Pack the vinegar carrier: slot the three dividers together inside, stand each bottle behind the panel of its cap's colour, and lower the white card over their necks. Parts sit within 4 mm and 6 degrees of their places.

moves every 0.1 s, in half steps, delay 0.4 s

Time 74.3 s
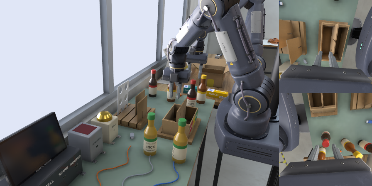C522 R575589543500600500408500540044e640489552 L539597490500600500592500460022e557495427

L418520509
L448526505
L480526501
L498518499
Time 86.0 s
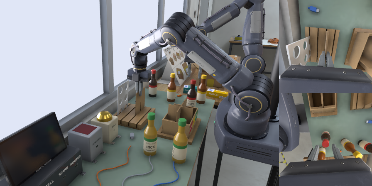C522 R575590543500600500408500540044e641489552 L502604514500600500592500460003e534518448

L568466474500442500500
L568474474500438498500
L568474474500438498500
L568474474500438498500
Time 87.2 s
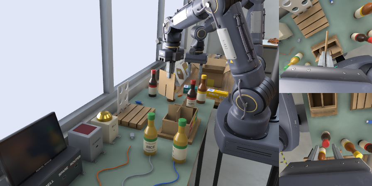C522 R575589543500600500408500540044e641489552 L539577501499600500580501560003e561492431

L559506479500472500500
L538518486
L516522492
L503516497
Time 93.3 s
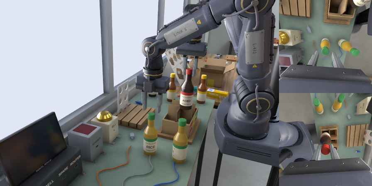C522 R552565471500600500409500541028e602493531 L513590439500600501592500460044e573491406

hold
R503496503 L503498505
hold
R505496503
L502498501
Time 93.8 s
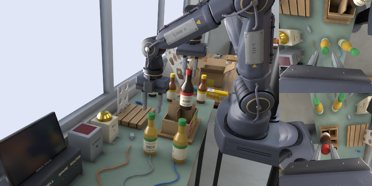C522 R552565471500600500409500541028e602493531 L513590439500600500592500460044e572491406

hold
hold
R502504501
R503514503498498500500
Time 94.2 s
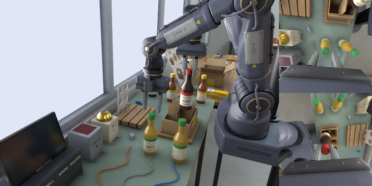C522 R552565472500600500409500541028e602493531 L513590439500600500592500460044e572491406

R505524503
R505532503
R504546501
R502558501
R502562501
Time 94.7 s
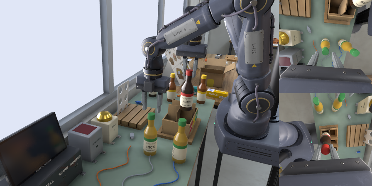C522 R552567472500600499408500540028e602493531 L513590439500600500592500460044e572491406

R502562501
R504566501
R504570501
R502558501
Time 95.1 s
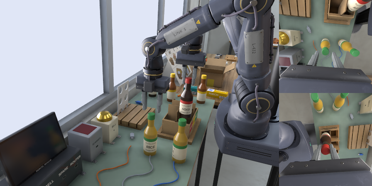C522 R552576472500600499408500540028e599494531 L513590439500600500592500460044e572491406

R502542501
R502524501
R504516501 L502498501
R502508500
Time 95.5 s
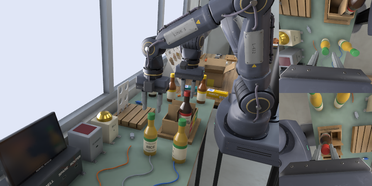C522 R552591472500600499408500540028e594497529 L513590439500600500592500460044e572491406

hold
R502496501
hold
R502498501500500500517
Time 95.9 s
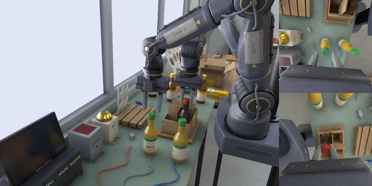C522 R552598472500600499408500540027e591499527 L513590439500600500592500460044e572491406

hold
hold
hold
hold
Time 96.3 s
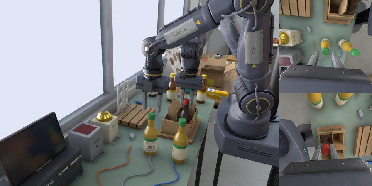C522 R552599472500600499408500540027e591499527 L513590439500600500592500460044e572491406

hold
hold
R502484501
R504464501
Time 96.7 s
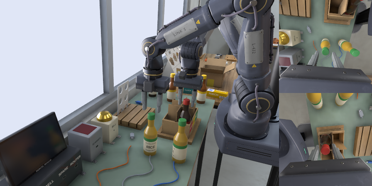C522 R552599472500600499408501540044e591499527 L513590439500600500592500460044e572491406

R506446507
R510440516
R522446546
R538460575
R547474595
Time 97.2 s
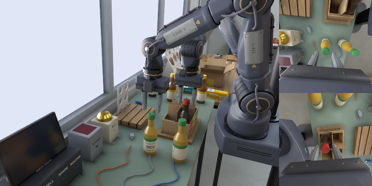C522 R552595472500600499408501540044e592498528 L513590439500600500592500460044e572491406

R549486601
R549494603
R549496603
R550498605
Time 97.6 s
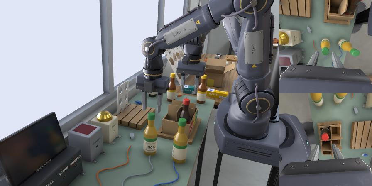C522 R556585480500600499408500540044e602493536 L513590439500600500592500460044e572491406

R549498603
R551498603
R551498603
R549498603
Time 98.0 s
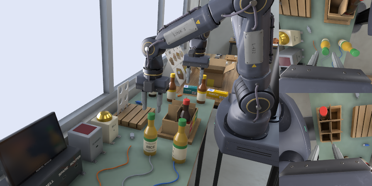C522 R566583501500600499408500540044e620489547 L513590439500600500592500460044e572491406

R549498601
R549500601
R549500603
R549500603
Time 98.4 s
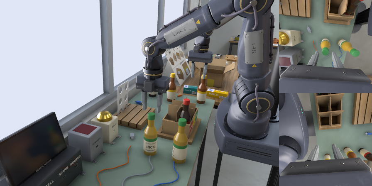C522 R576583523500600499408500540044e640488551 L513590440500600500592500460044e572491406

R549500601
R545510594
R540520583
R526528553
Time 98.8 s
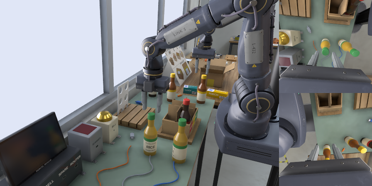C522 R586583544500600499408501540044e655488547 L513590440500600500592500460044e572491406

R511530526
R504522507
hold
hold
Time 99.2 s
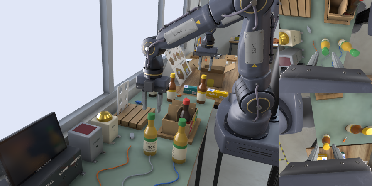C522 R595585563500600499408501540044e660488543 L514590440500600500592500460044e572491406

hold
hold
hold
R501498498
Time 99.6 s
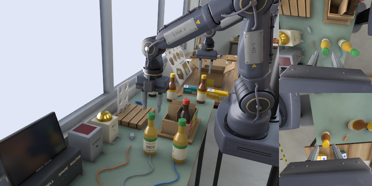C522 R596590567500600499408501540044e658488545 L513590440500600500592500460044e572491406

hold
R501500498
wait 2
R500510500
R500522500502500501500
R500536500
R502542500
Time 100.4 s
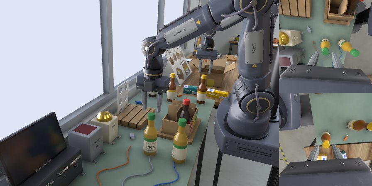C522 R596590566500600499408501540044e658488545 L513590440500600500592500460044e572491406

R502536500
R502524500
R502512500
hold
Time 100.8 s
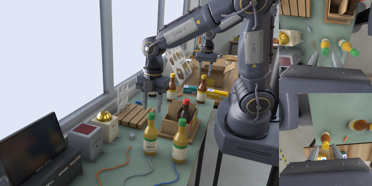C522 R596594566500600500408500540044e655488546 L513590440500600500592500460044e572491406

hold
R502498500500500500460
R502498500500500500460
R502498500500500500460
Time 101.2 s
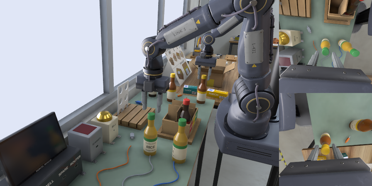C522 R596600566500600500408500540044e651488549 L513590440500600500592500460044e572491406

hold
R502498500500500500462
hold
R502496500
R501478498
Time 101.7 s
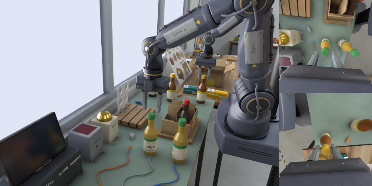C522 R596600566500600500408500540031e651488549 L513590440500600500592500460044e572491406

R499456496
R494426483
R485408467
R475406442
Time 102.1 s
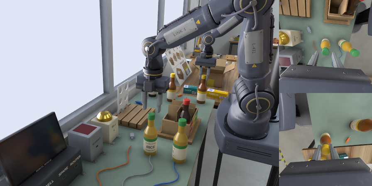C522 R596599566500600500408500540027e651488549 L513590440500600500592500460044e572491406

R467424426
R462440415
R457452406
R456462400
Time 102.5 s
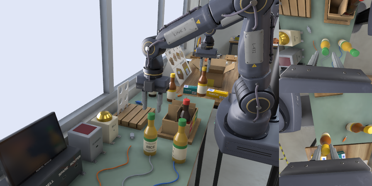C522 R593584562500600500408500540027e659488544 L514590440500600500592500460044e572491406

R456470400
R455472398
R456472400
R455472398
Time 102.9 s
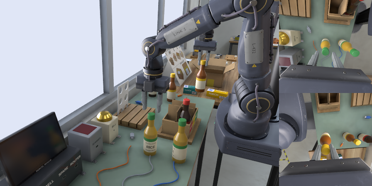C522 R585573544500600501408500540027e660489545 L513590440500600500592500460044e572491406

R455472398
R456474400
R453472398
R453474398
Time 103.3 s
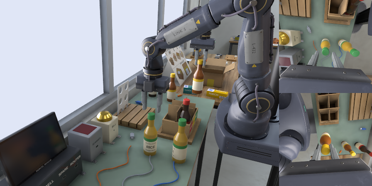C522 R576567523500600501408500540027e648488549 L513590440500600500592500460044e572491406

R456478400
R463492412
R473508435
R484520463
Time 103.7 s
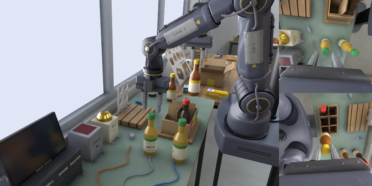C522 R566562503500600501408500540027e630488549 L513590440500600500592500460044e572491406

R494524485
R502516500
hold
hold
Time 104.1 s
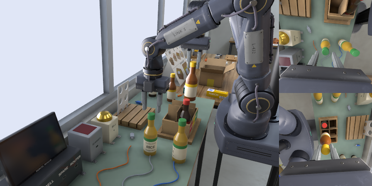C522 R558562486500600500408500540027e613490542 L513590439500600500592500460044e572491406

hold
hold
hold
hold
R505496503
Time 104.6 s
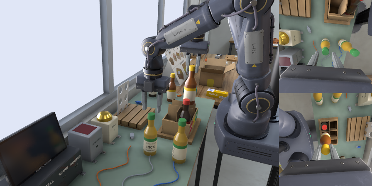C522 R558565485500600500408500540027e611490541 L513590439500600500592500460044e572491406

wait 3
R502508500 L502510500
R502518500 L504522499
R502528501 L504536499
R502534501 L502542500
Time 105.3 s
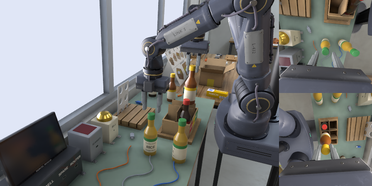C522 R558565485500600500408500540027e611490541 L513590439500600500592500460044e572491406

R502546501 L502536500
R504558501 L502522501500500502460
R504564501 L504510501500500502460
R502562500 L502502500500500500460
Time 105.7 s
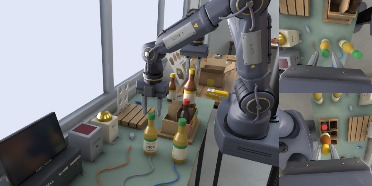C522 R558570485500600500408500540027e610491541 L514595439500600500592500460044e570492407

R502568500 L502498500
R504570501 L502498501500500500468
R504558501 L502498501
R502540501
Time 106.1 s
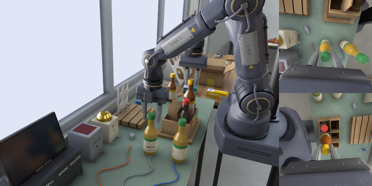C522 R558582485500600500408500540027e606492540 L514600439500600500592500460039e567493407

R502524501
R502516501
hold
R502500501
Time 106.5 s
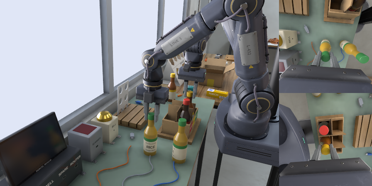C522 R558596485500600500408500540027e599495538 L513600439500600500592500460027e567493407

hold
hold
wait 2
L504498499
hold
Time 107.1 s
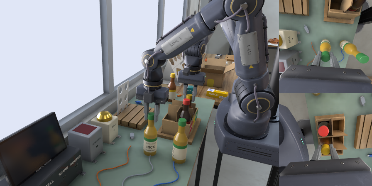C522 R558599485500600500408500540027e597496537 L513600439500600500592500460027e567493407

hold
hold
R502496501
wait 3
R502500500500500500517
hold
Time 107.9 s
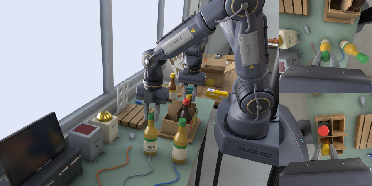C522 R558599486500600500408500540027e597496537 L514600439500600500592500460027e567493407

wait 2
R502498501 L502496500
R504482499 L502482501
R504462501499500502500 L502460501
R500446508 L507428511
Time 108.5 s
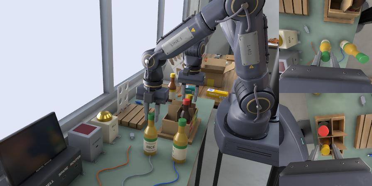C522 R558599485500600500408500540044e597496537 L514600439500600501592500460027e567493407

R496440524 L513400519
R485448553 L523392540
R474462585 L533402556
R466476608 L541422572
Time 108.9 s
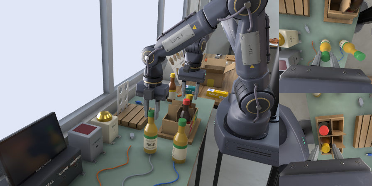C522 R558594485500600500408500540044e599495538 L514595439500600500592500460027e569492407

R465486612 L548436583
R465494614 L554452591
R465496612 L555462595
R465498614 L556470599
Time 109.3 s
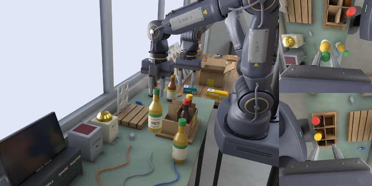C522 R554585498499600499408500540044e607493544 L518575447500600500592500460027e578489406

R465498612 L558476599
R465500612 L558476599
R465500612 L558476599
R465500612 L558478599
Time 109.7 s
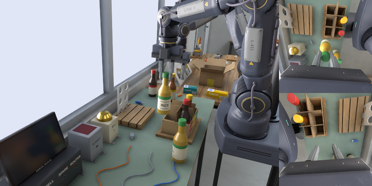C522 R546583521500600499408500540044e611494553 L529566466500600500592500460027e579489407

R464498610 L557480595
R464498610 L553492586
R464498608 L543508570
R466498608 L525520543
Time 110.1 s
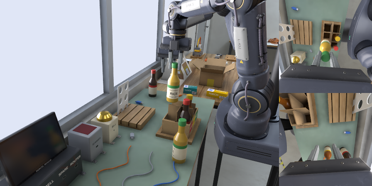C522 R539583544500600499408500540044e611497559 L541562487500600500592500460027e572489415

R464500610 L513524517
R466508602 L504518501
R469520590
R482528558
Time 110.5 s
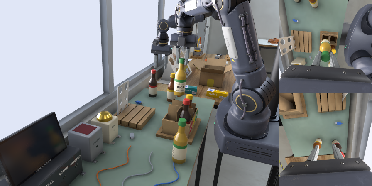C522 R531583567500600499408500540044e607502565 L550562503500600500592500460027e566490426

R492530527
R499520504
hold
R501500498
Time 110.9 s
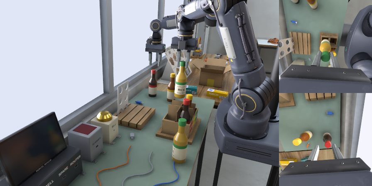C522 R524586588500600499408500540044e600511571 L551565505500600500592500460027e565491429

hold
hold
hold
R501498496
